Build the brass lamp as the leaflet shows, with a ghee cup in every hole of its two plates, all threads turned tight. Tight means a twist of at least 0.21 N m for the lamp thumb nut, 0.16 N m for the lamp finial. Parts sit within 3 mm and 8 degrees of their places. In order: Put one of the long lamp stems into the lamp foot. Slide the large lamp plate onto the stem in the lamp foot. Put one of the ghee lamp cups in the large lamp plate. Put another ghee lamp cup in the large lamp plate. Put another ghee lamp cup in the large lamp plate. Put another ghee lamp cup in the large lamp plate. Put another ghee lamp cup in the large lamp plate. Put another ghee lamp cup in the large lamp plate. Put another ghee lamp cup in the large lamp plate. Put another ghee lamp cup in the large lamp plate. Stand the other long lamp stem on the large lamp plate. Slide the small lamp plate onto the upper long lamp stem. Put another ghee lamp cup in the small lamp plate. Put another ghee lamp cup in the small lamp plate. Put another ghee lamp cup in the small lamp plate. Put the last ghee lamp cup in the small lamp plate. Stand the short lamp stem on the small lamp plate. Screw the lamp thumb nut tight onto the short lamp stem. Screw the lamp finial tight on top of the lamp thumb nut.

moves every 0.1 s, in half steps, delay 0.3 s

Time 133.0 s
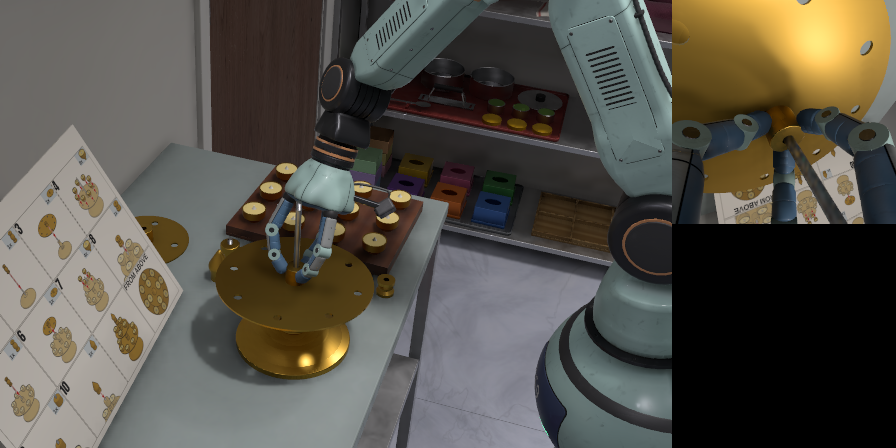C534 R499692503474588460452452426021t500481645i517510647m485509647e566571501

Rt500513495i479485486m519485487
hold
R497506495t500510497i484488491m515488491
Rt500503499i494496497m505496497
R498504496t500499500i501501500m499501500
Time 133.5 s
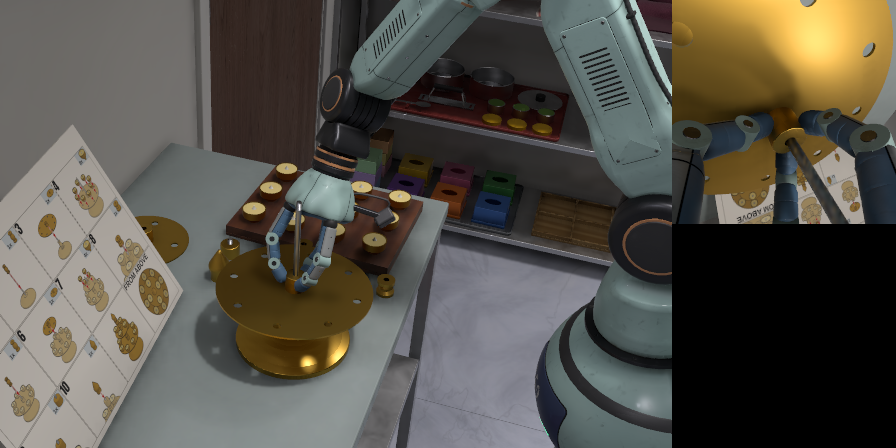C534 R499695503474588460452452426021t500483644i516512647m485511647e564572502

R498500496t500497500i502502500m498501500
R498496496t500494501i504502500m496502500
R503480503t500481502i515507498m484508499
R509462511t500478502i513505499m486506499
R513458525500504497500t500487501i509503499
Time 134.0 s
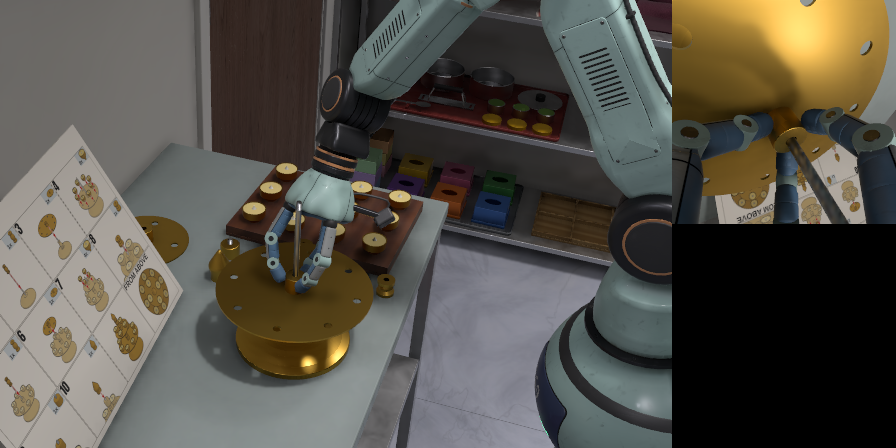C534 R499695503474588460452452427025t500481644i519513648m483513648e565572502

R515468540501508493500t500499501i502500500m497500500
R518488564506518484500
R522506587510530477500
R524524596514538472500
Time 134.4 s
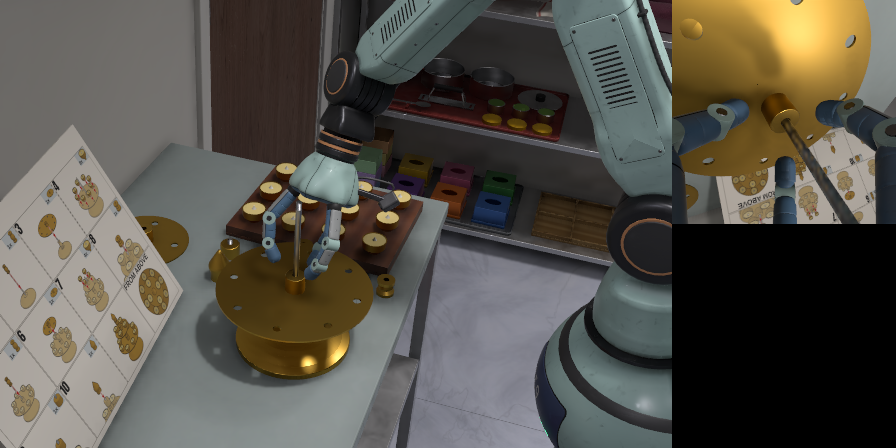C534 R501687507474588460450453428058t500461646i531518647m469518646e570569502

R523534601517544469500
R522540599519546469500
R520542601522548472500
R520542598523546475500
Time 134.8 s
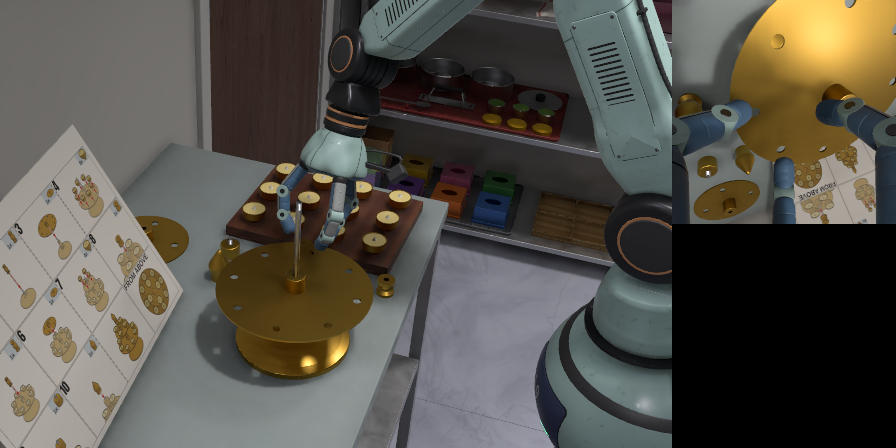C534 R505689523480593470431465437055t500464647i531518647m469518647e569570505

R520542590521540479500
R516542573519530485500
R512540553514522491500
R506538529
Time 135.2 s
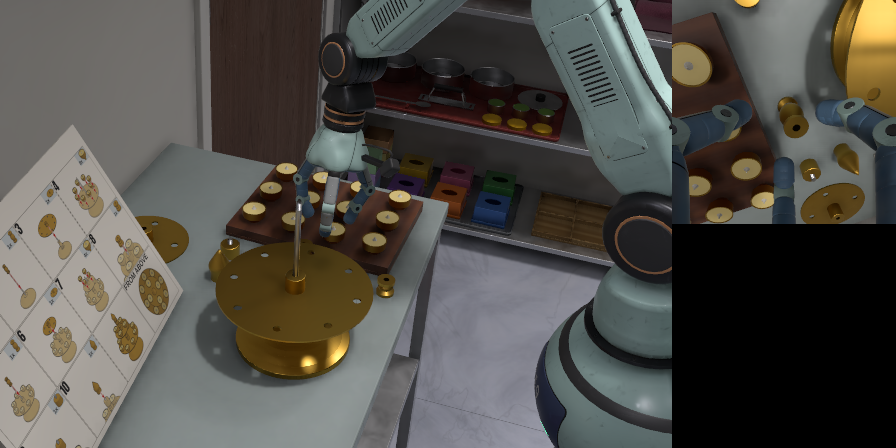C534 R510697545493599489408489462055t500464647i531518647m470518647e564576512

R501534511504504498500
R501520501
hold
hold
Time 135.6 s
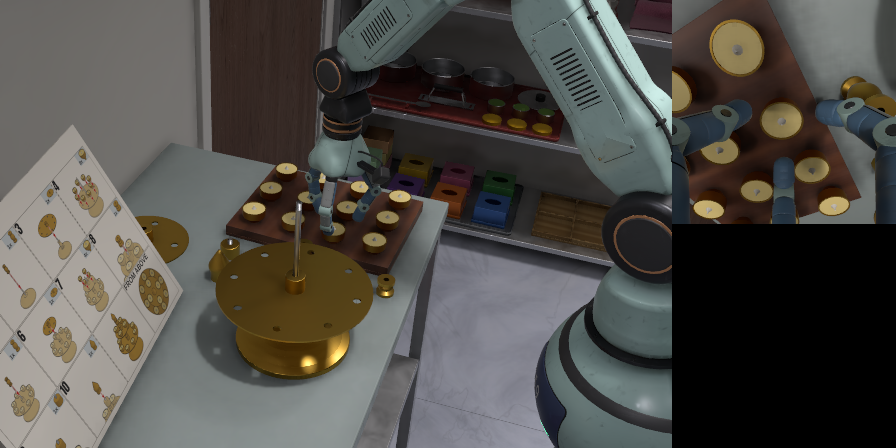C534 R513706557500600498403499477055t500464647i531518647m470518647e559581518

hold
R499510501t500505500i495497500m505497500
R497518503
R497518503t500505500i495497500m505497500
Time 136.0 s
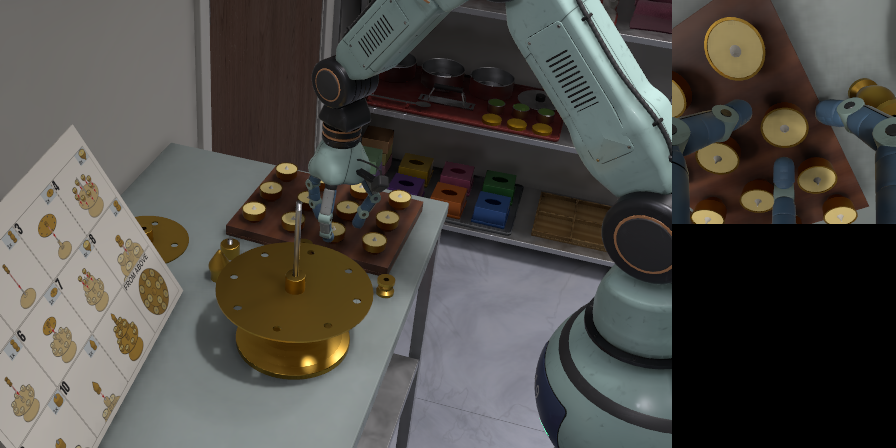C534 R513709557500600499402500478055t500464647i531518647m470518647e558583519

R499512501t500505500i495497500m505497500
R500508500t500505500i495497500m505497500
R500504500t500505500i495497500m505497500
Rt500505500i495497500m502499500
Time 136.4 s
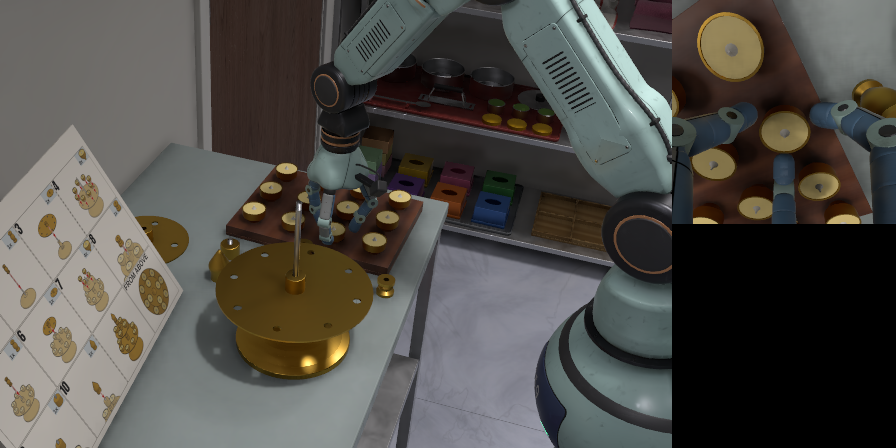C534 R512711558500600499402500478044t500469647i526515647m474515647e556584520

Rt500502500i497498499m503498499
Rt500505498i492496497m508496497
Rt500507497i490494495m511494495
R500498500
R500482500
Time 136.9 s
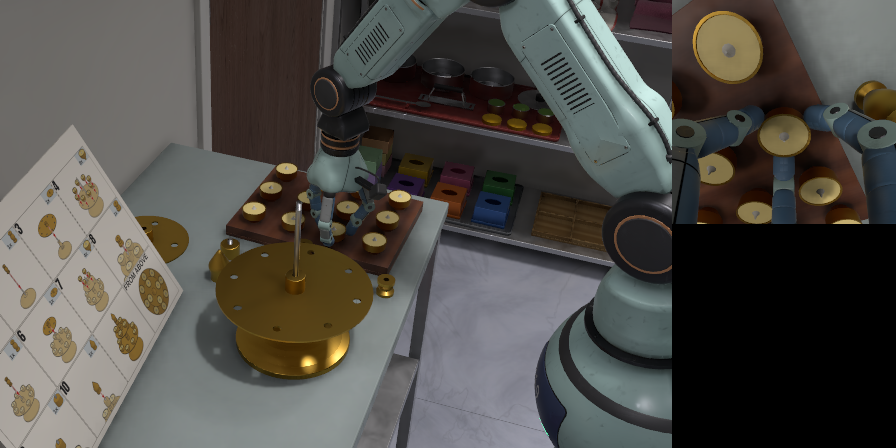C534 R512712558500600499402500478035t500474647i522513647m477513647e556585520

R501464496i491495496m509495496
R507452477500494500500t500507497i490496496
R513448452500488500500
R520444427500482500500
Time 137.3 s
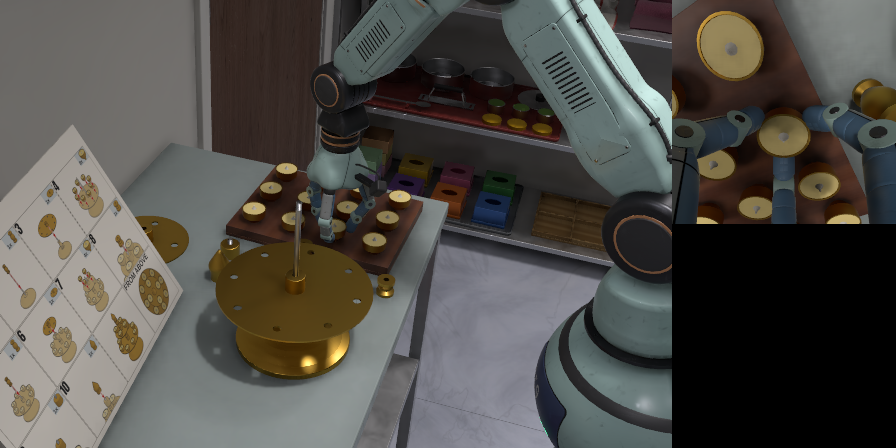C534 R512710558500600499402500478034t500475647i522512647m478512647e556584520

R526446408499478499500i490494496m511494496
R529448398499472499500t500508497i489494495m512494495
R529452395499470499500t500509497i488493495m513493495
R529454395499468499500i487493494m513493494
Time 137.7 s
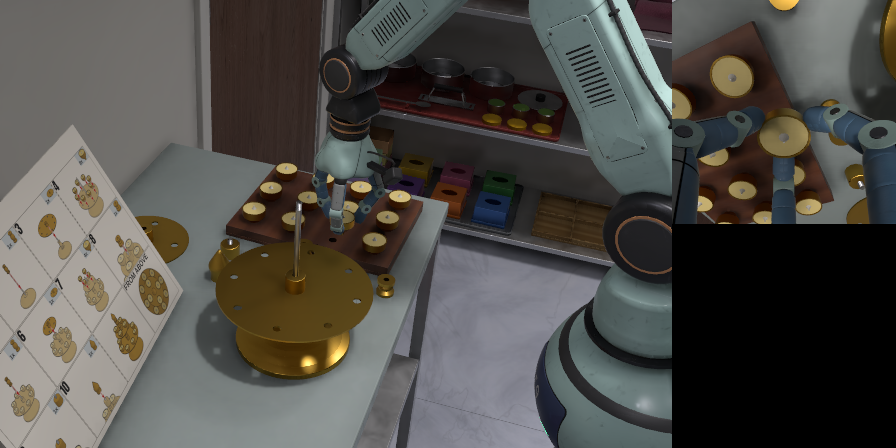C534 R516699546500600499405500468034t500475646i521513647m478512647e563575511

R526456395499466499500
R522458391499466499500
R516462391497466500500
R500472401497468500500
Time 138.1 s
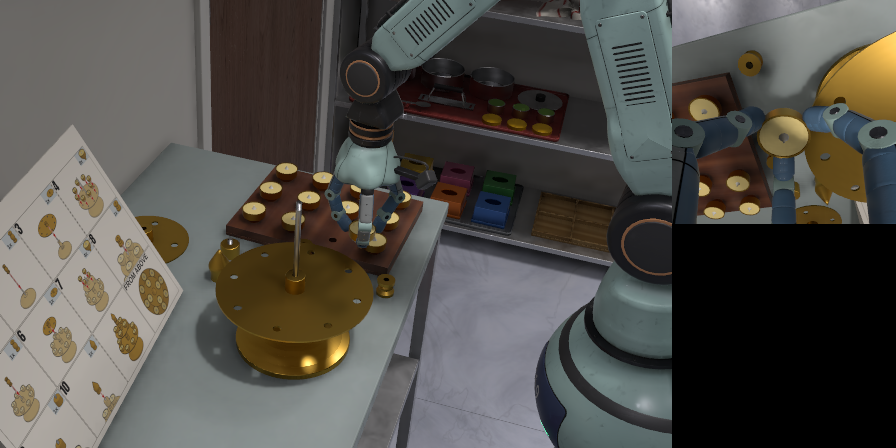C534 R523687520500600500417500445033t500475646i521512646m478512646e580564494

R479484409499472499500
R444498421499472499500
R418506430497470500500
R400512441497472500500
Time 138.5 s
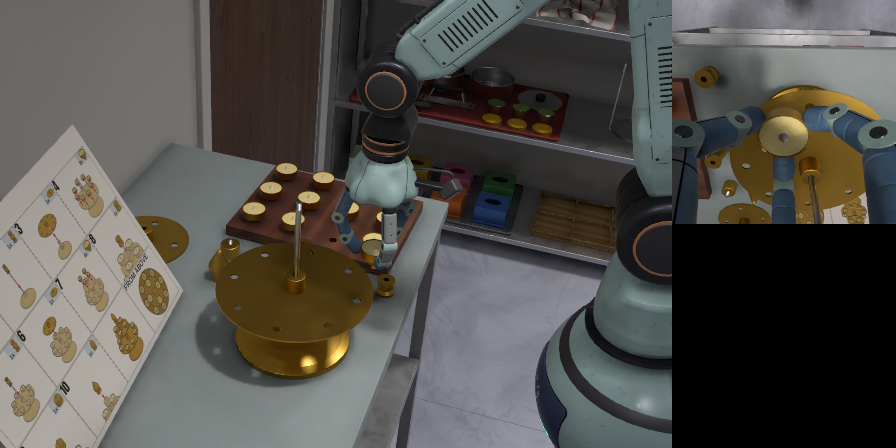C534 R525681501500600500430500428033t500475646i521512646m478512646e588561488

R396516451497476500500
R408522462497480500500
R427524470499484501500
R456528483
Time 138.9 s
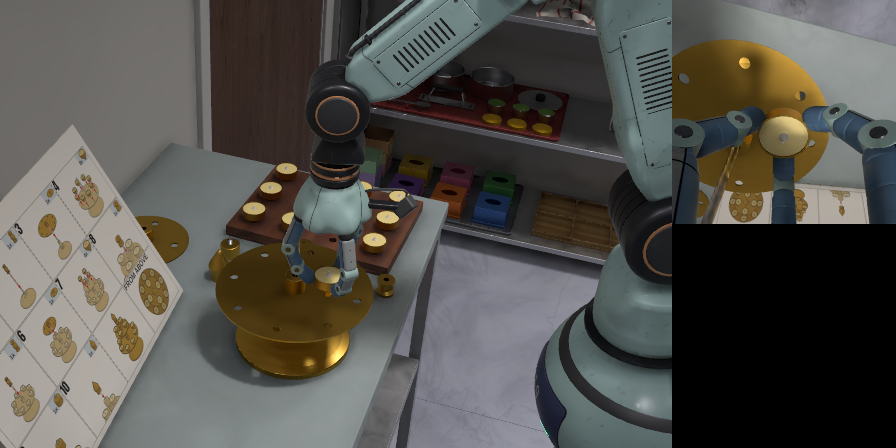C534 R505683485501600500448500414033t500475646i521512646m478512646e573566486

R483528493
R494518498
hold
hold
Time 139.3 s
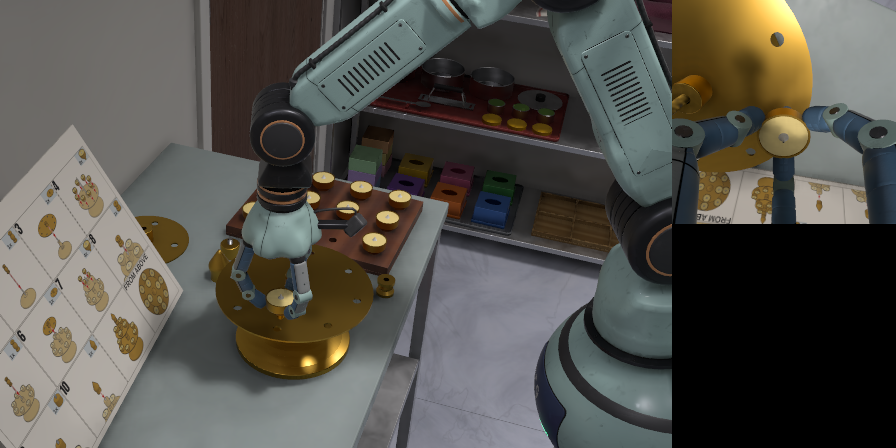C534 R495688481501600500454500411033t500475646i521512646m478512646e563571484

R499500501500498500500
hold
hold
hold
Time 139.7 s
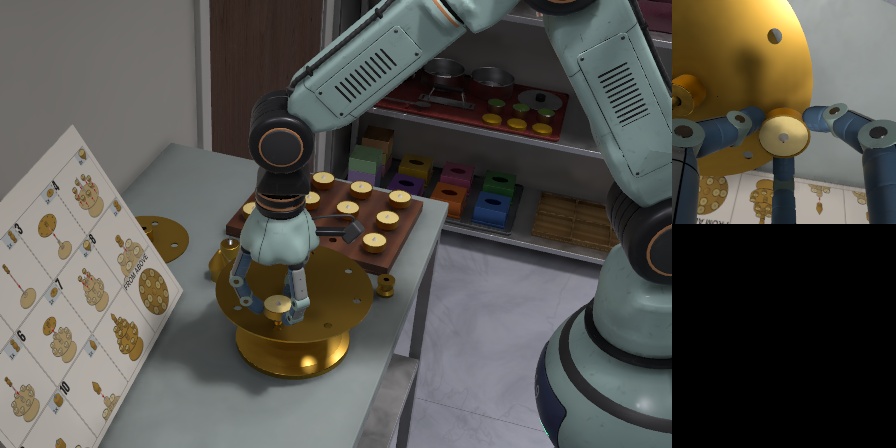C534 R494689481501600499455500411033t500475646i521512646m478512646e562572484

R500502497
R501504496
R501506499
R500508500
R500510500
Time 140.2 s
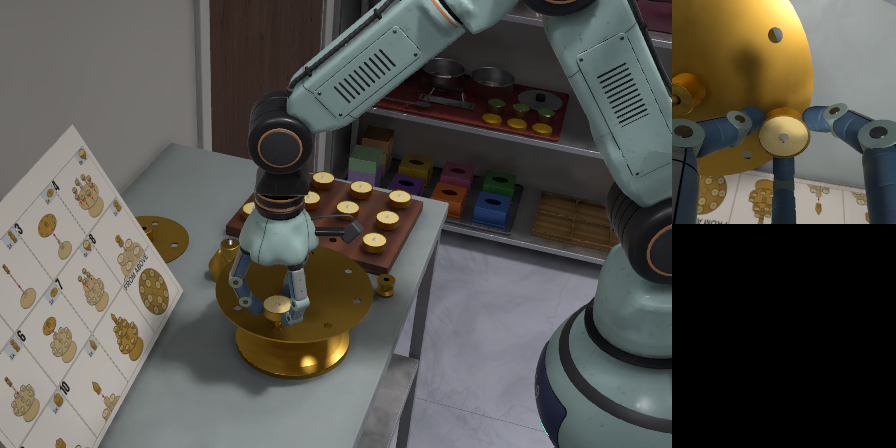C534 R494690480501600499455500411033t500475646i521512646m478512646e561572484

R500510500
R500510500
R500510500
R500510500
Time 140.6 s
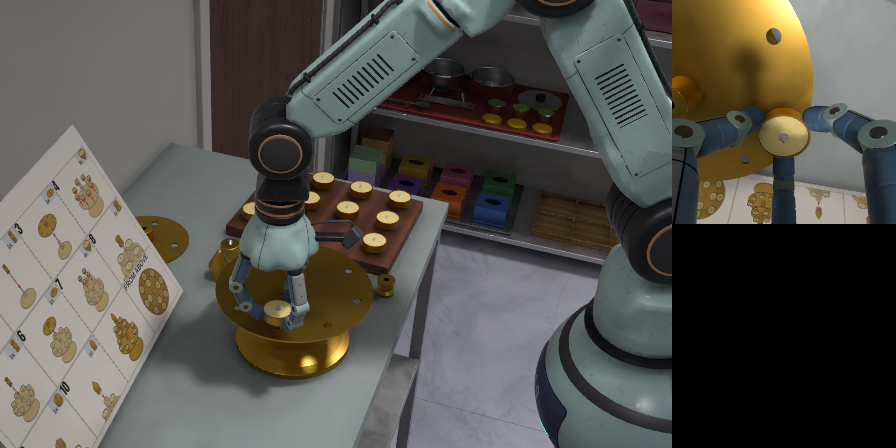C534 R494691480501600499455500411033t500475646i521512646m478512646e561573484

R500508500
hold
hold
hold
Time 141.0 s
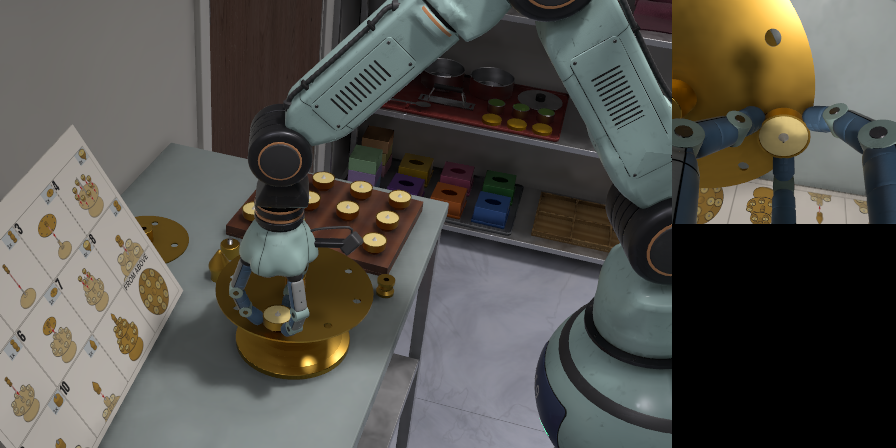C534 R494694480501600499455500411033t500475646i521512646m478512646e559574484

Rt500505498i493497498m506497498
R500496500t500501500i499500500m501500500
R500494500t500498500i502501500m498501500
R500492500t500496500i504502500m497502500
R500480500t500490500i509505500m492505500
R504466501500502500500t500491500
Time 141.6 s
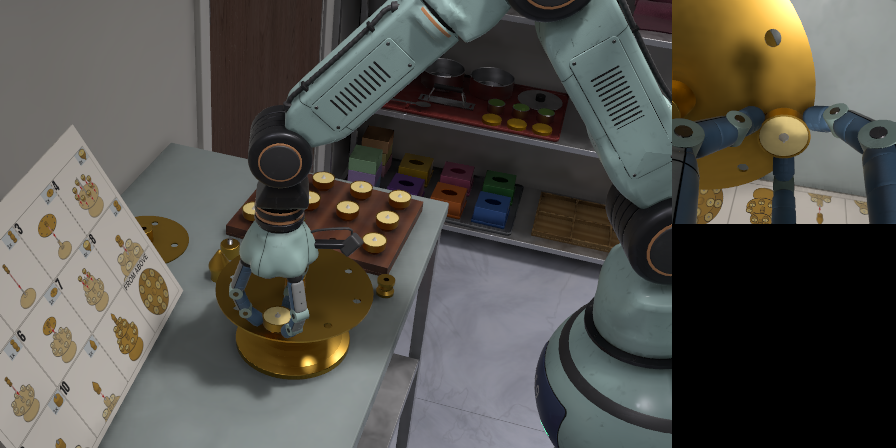C534 R494694480501600499455500411035t500475646i522513647m478513647e559574484

R525464511500506500500t500495500i505503500
R551472524500512500500
R579482538500520500500
R595490544500526500500
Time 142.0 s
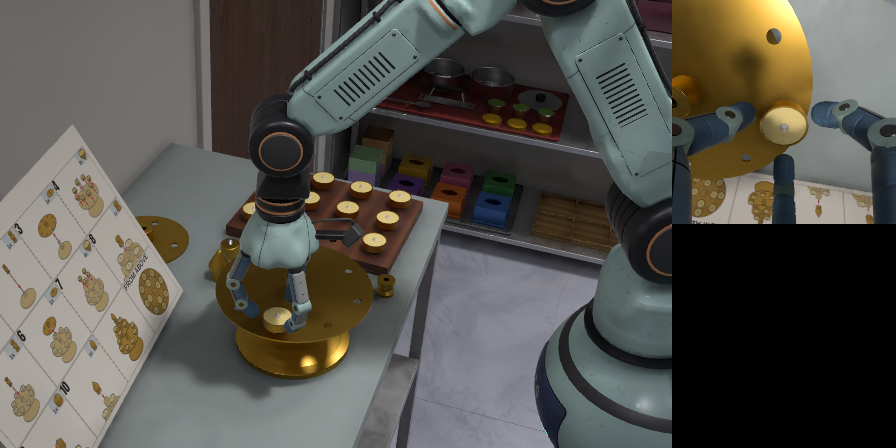C534 R495689480501600499455500411051t500466647i529517647m471517647e562572484

R593492545501526499500
R579492543501524499500
R555494543501522499500
R537498549500520497500
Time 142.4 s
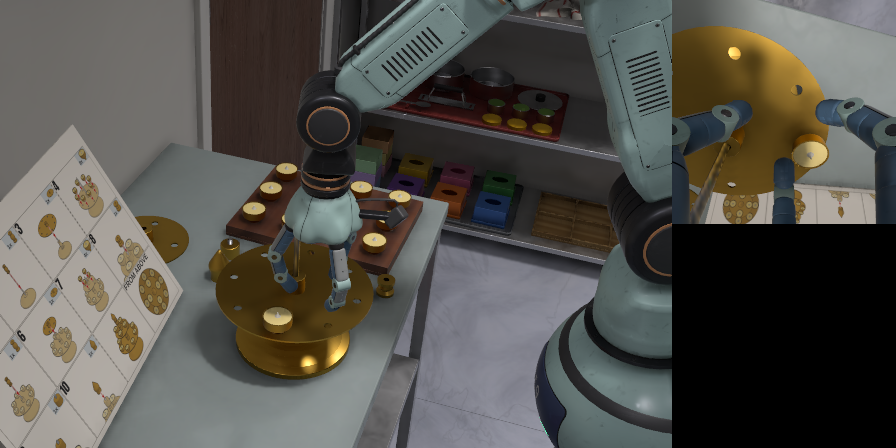C534 R512685489500600499441499420055t500465647i531518647m469518647e579564487

R525510571500526497500
R520524592501532499500
R516534605503536500500
R514536611503536500500
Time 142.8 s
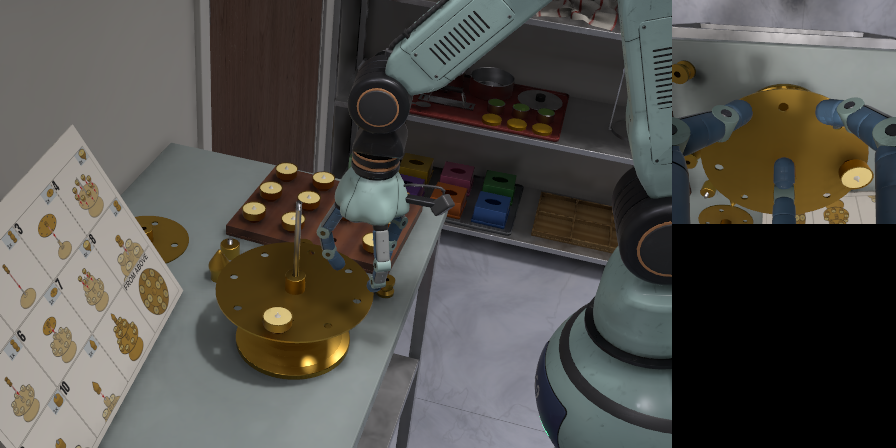C534 R523684498500600499430499429055t500465647i531518647m469518647e586562488

R511538611503536500500
R509538610503534500500
R509540607503530500500
R509542601503528500500
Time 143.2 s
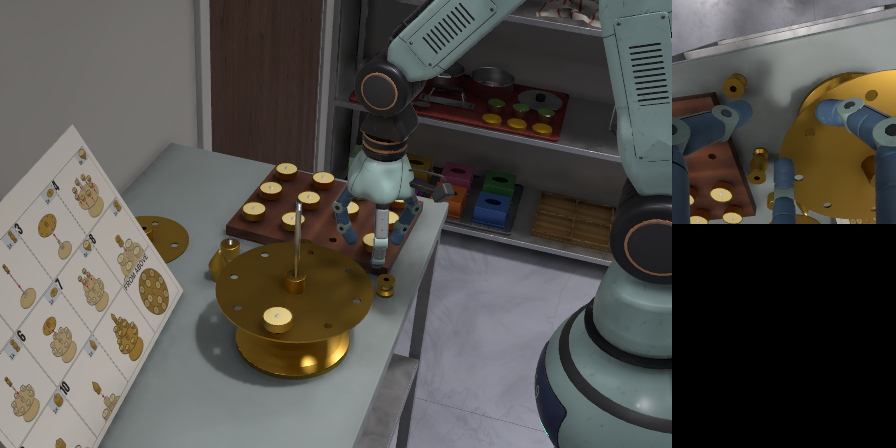C534 R526690520500600499414499449055t500465647i531518647m469518647e580564494

R507542586503522500500
R504538565503514500500
R502536537501508501500
R501534511
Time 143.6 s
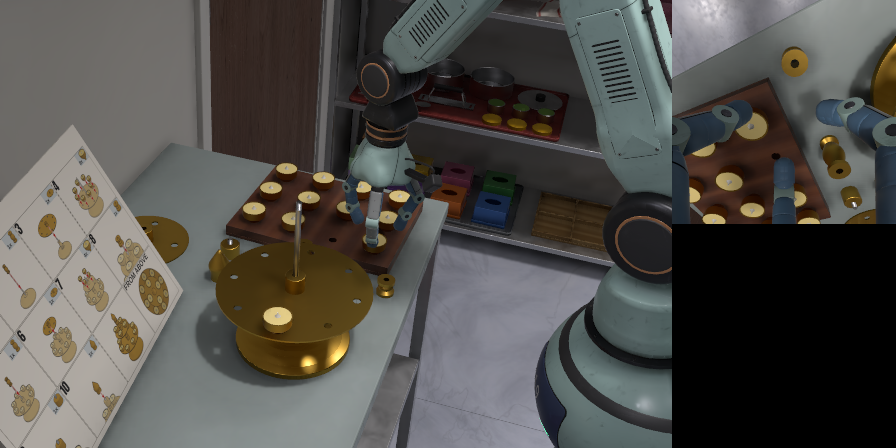C534 R528698543500600499404500471055t500465647i531518647m469518647e571570507

R500520503
R500508500
hold
hold
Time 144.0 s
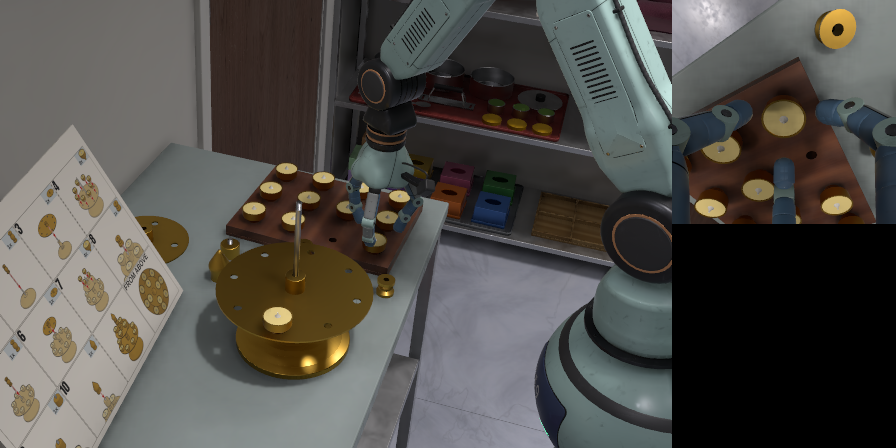C534 R529706552499600499403499478055t500465647i531518647m469518647e566575515

R500510500t500505500i495497500m505497500
R500522500
R500524500t500505500i495497500m505497500
R500518500t500505500i495497500m505497500
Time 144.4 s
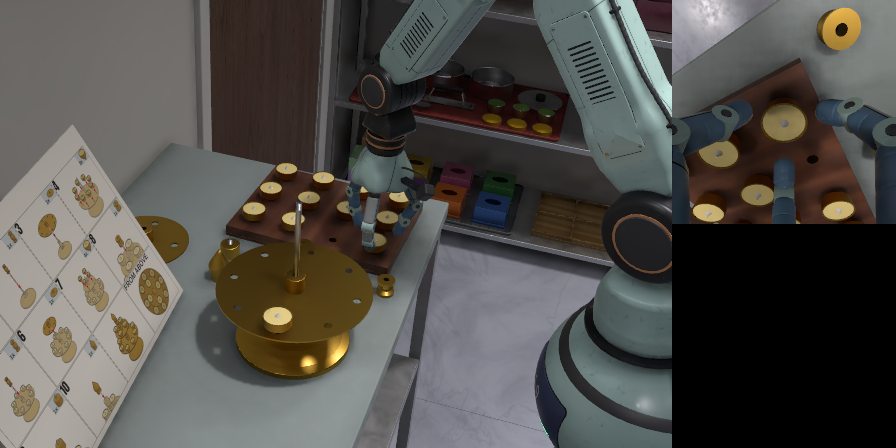C534 R529708552499600500403499478055t500465647i531518647m469518647e566575515

R500510500t500505500i495497500m505497500
R500506500t500505500i495497500m505497500
Rt500505500i495497500m505497500
Rt500501500i497499499m502498499
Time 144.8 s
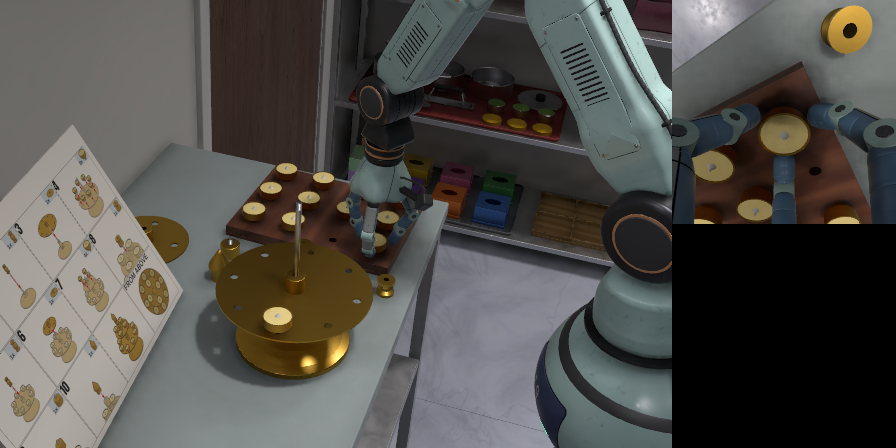C534 R529712552500600500403499477040t500472647i524514647m475514647e564577517

Rt500504498i493496497m507496497
Rt500508496i488493494m512493494
R500498500t500510496i487492494m514492494
R500482500i487493494
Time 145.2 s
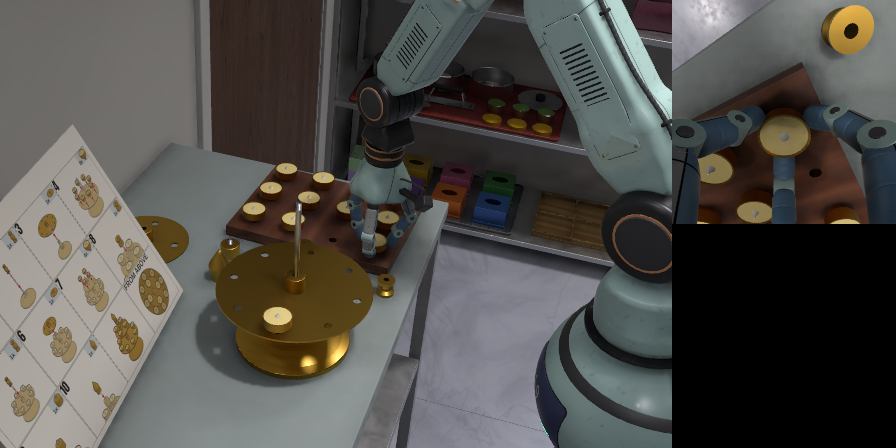C534 R529712552499600500403499477036t500474647i522513647m477513647e563578517

R498462496m513493494
R496444480500492500500
R495436461500484500500
R489430440499474499500
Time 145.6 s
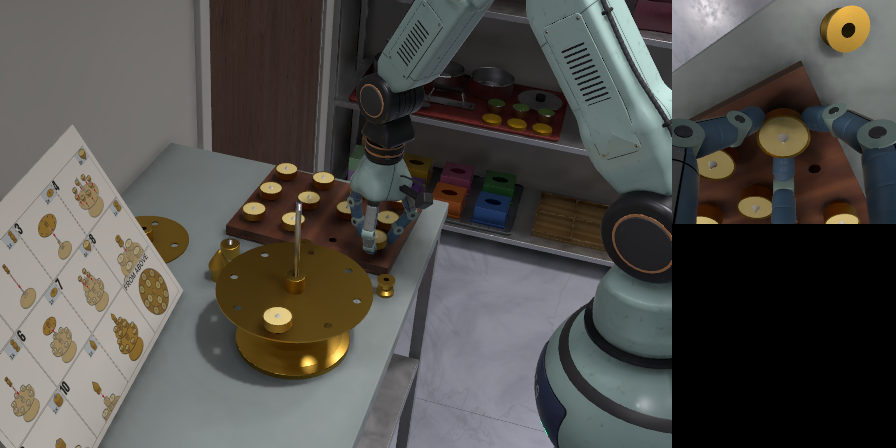C534 R529710552499600500403499478033t500475646i521512647m478512647e564577516

R485428423499468499500
R485432412500462500500
R484442406500460500500
R484454400499458499500
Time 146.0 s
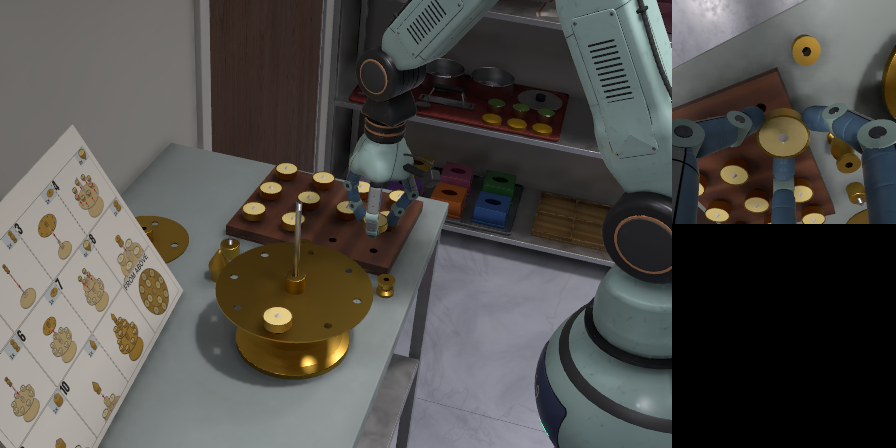C534 R527696542500600500407499464033t500475646i521512647m478512646e571570507

R482470396499460499500
R481488395497462500500
R481502398497466500500
R485512412497474500500
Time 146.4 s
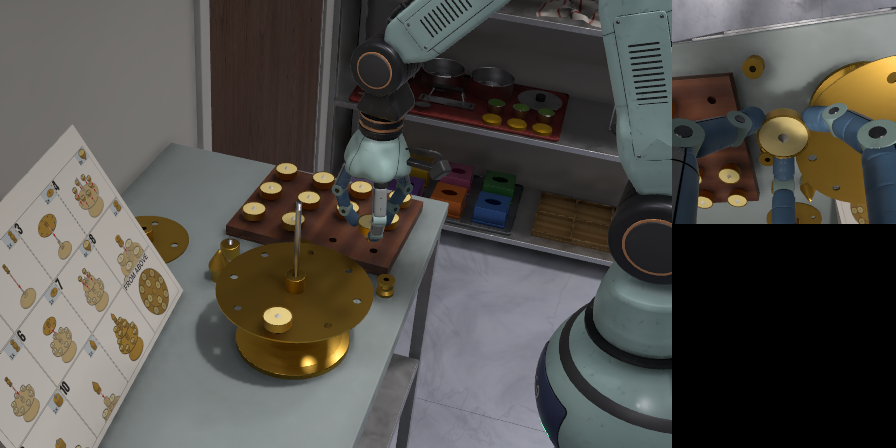C534 R524684521500600501422500438033t500475646i521512647m478512646e581563494

R487520433497482500500
R492526461497490500500
R496528483
R500518494
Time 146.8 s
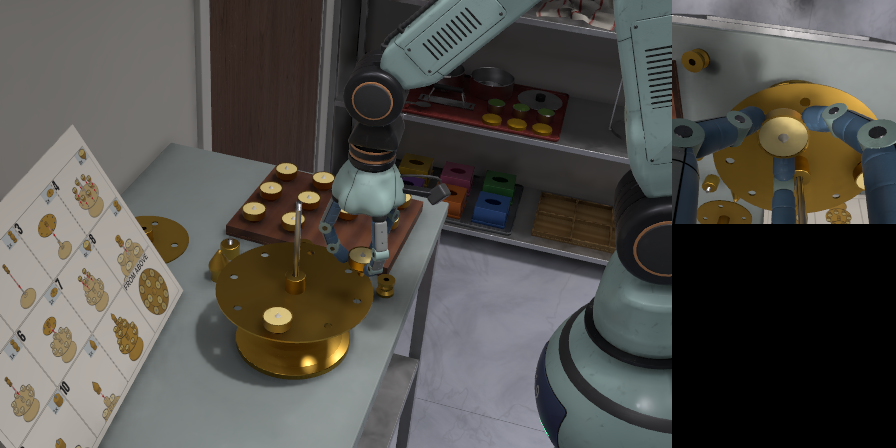C534 R521685501500600500437500422033t500475646i521512647m478512646e584562489

R500508497
hold
hold
hold
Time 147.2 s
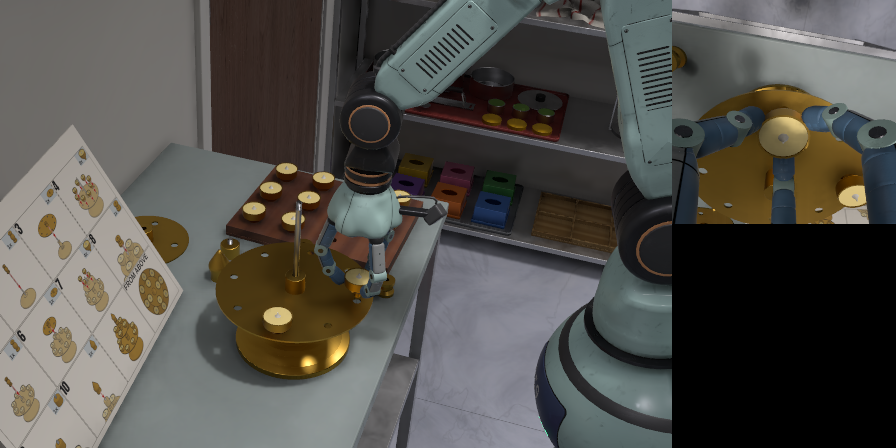C534 R520689497500600499440499420033t500475646i521512647m478512646e580564488

R499500501
R499502501
R499506501
R500510500
R500510500
R500510500
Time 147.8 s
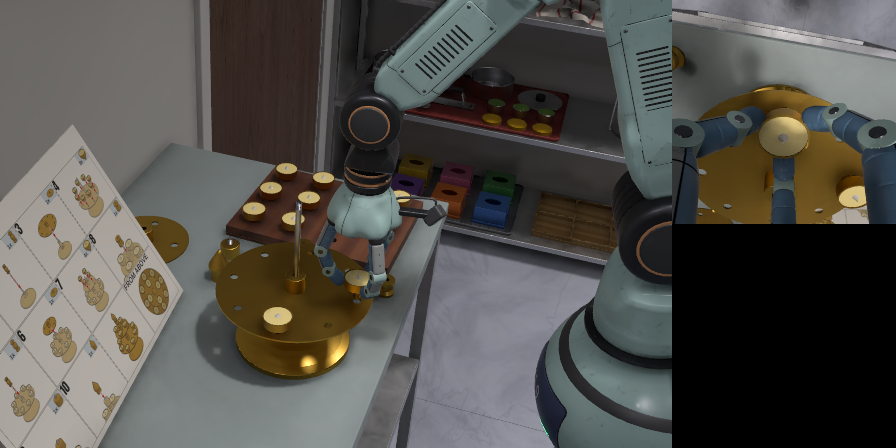C534 R520690497500600499440499420033t500475646i521512647m478512646e579564488

R500510500
R500512500
R500512500
R500510500
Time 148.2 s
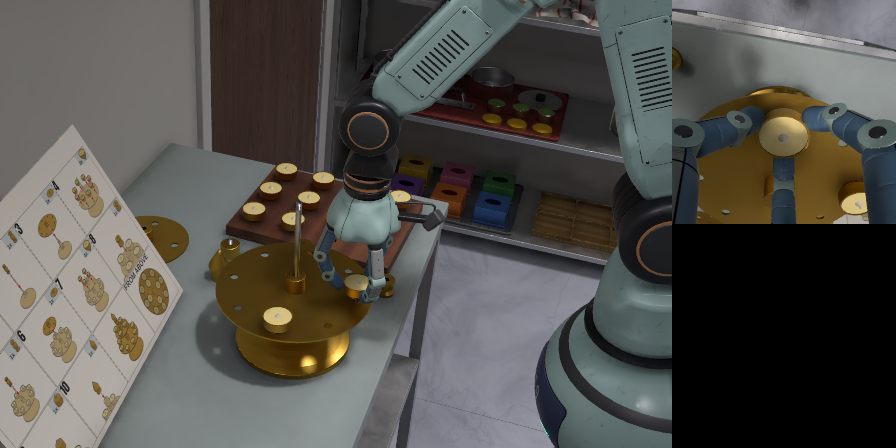C534 R520692497500600499440499420033t500475646i521512646m478512646e578564489

hold
R500502500
hold
hold
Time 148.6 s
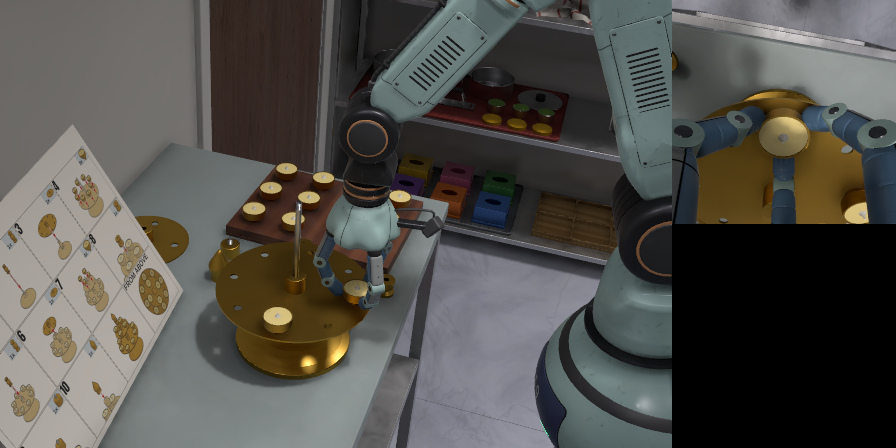C534 R520694497500600499440499420033t500475646i521511646m478512646e576565489

R500498500t500508497i490496496m509495496
R500496500t500503499i497499499m503498499
R500496500t500499500i501500500m499500500
R500494500t500496500i503501500m498501500
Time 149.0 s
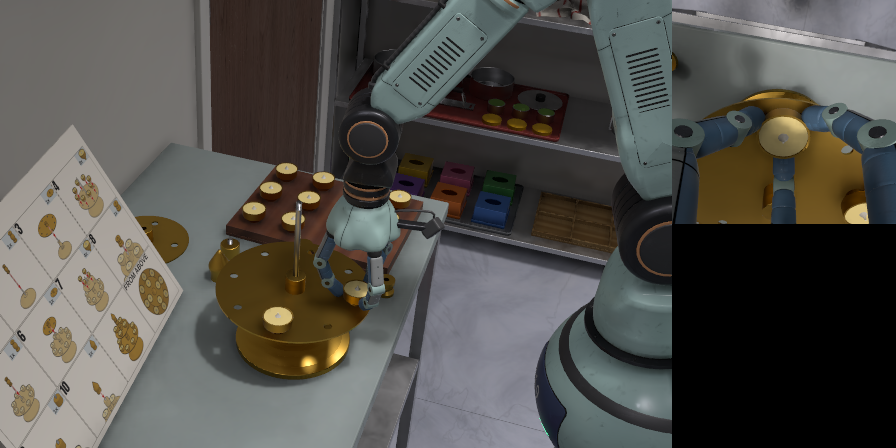C534 R520694497500600499440499420033t500475646i521512646m478512646e576565489

R499480501t500495500i504502500m496502500
R500466506t500490500i509506500m492505500
R507464525500506500500t500493500i507505500m493504500
R514470550500514500500m496503500
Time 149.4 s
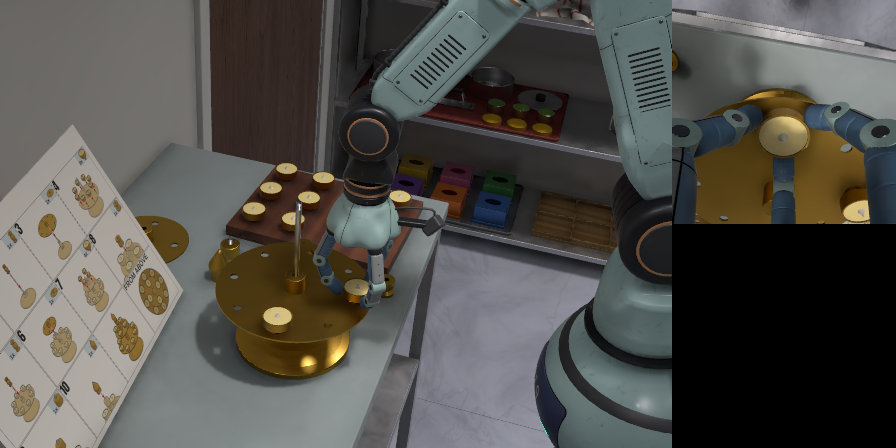C534 R520693497500600499440499420039t500472646i524513647m476513647e576565489

R522476578501524499500
R527480596501532499500
R526486606501538499500
R521492609501542499500
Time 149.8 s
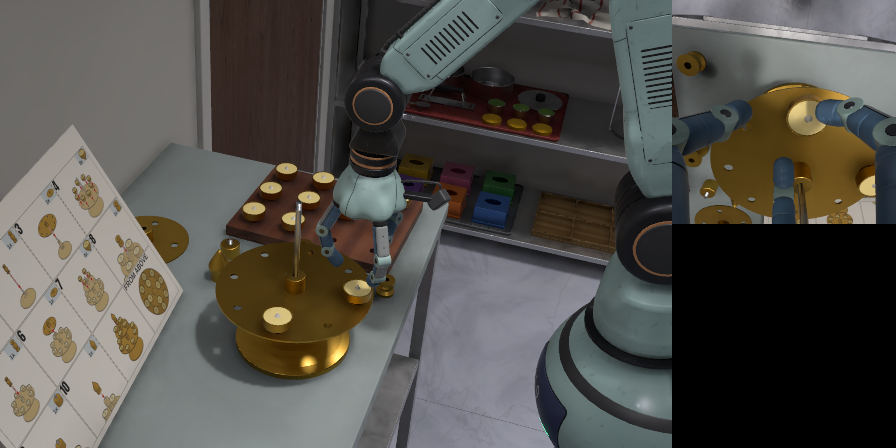C534 R522686505500600499434499425055t500464646i531518647m469518647e582563489

R502502609503544500500
R485512607503546500500
R463524599501546499500
R444534590501546499500
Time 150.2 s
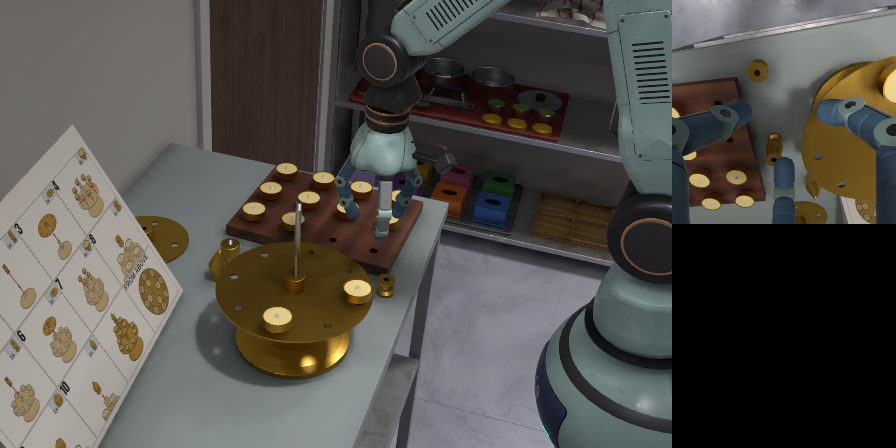C534 R527683528500600499415499447055t500464646i531518647m469518647e583563494

R428544578503546500500
R420548566503542500500
R420550557503538500500
R424550553503534500500
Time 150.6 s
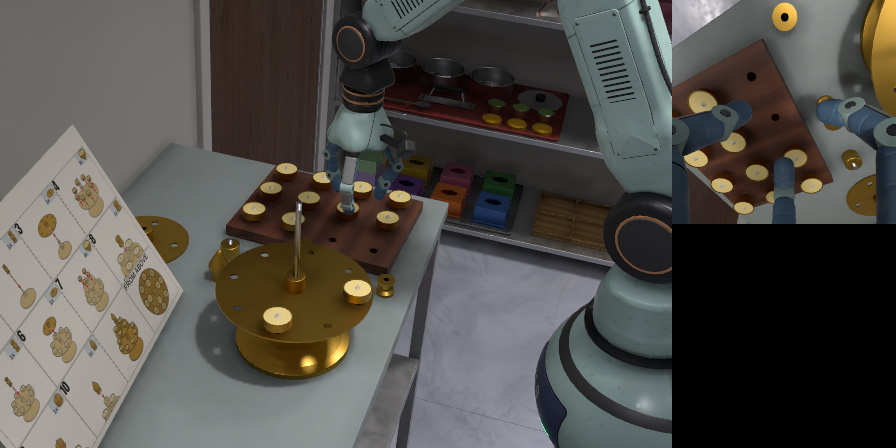C534 R517689548500600499402500479055t500464646i531518647m469518647e572569506

R436546542501526501500
R452544530503518503500
R473540516
R490534505
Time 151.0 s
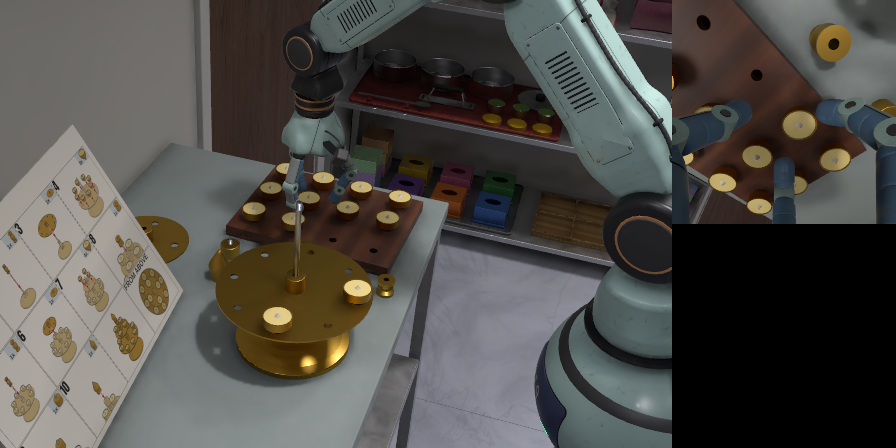C534 R501699561501600500400501506055t500464646i531518647m469518647e557583517

R497520500
hold
hold
hold
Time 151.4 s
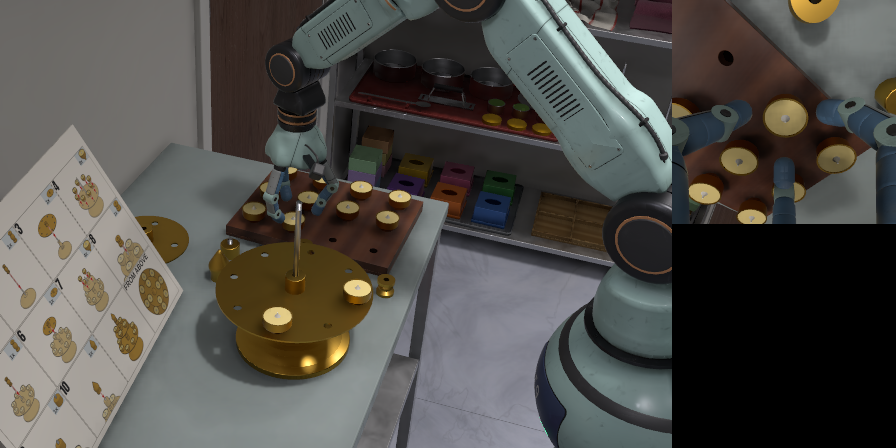C534 R496707564501600500401501512055t500464646i531518647m469518647e550590522

R500512500t500505500i495497500m505497500
R500524500
R500526500i495497500
R500518500t500504500i495497500m505497500
R500512500t500504500i495497500m505497500
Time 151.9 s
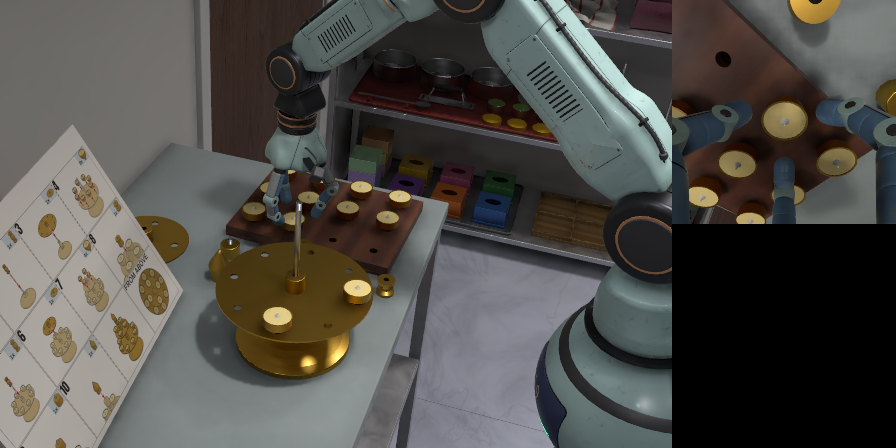C534 R496708564500600501401500511053t500465646i530518647m470517647e550591522

R500506500t500504500i495497500m505497500
Rt500504500i495497500m505497500
R500502500t500504500i500500499m500500499
Rt500502499i496498498m504498498
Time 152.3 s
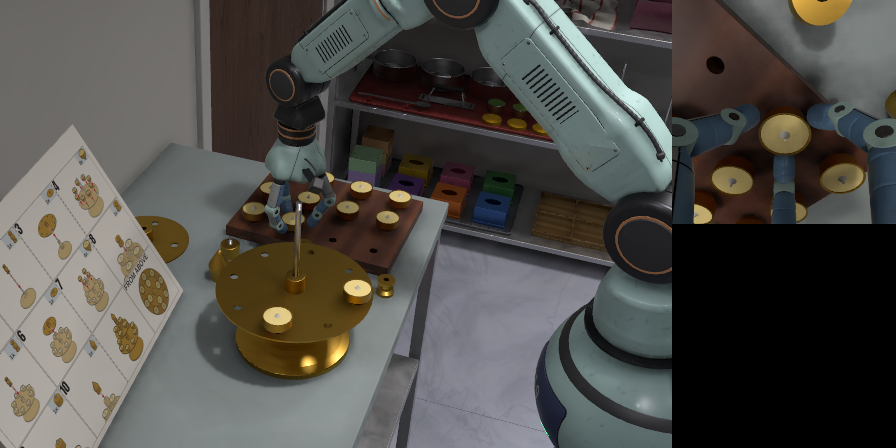C534 R496712564500600501401500511039t500471646i524514647m476514647e548593523

Rt500505498i491495496m509495496
R500496500t500508496i486492494m514492494
R500480500t500509496
R498462496t500509497
